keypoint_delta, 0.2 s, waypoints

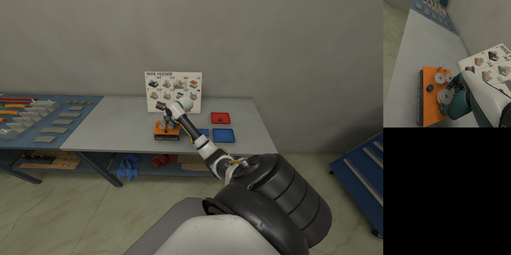R -128 574 553, 0 100 0, -80 0 60, 20, tips 15 23 124, 15 71 125, 7 45 62, -11 42 56, -22 42 51. Base. Head -43 47. Camera 675, 0 73 68, 100 0 0

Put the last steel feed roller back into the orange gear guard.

R500512500488500510512500492t501514497i502486497m500500500r500500500l501499500 B500500500
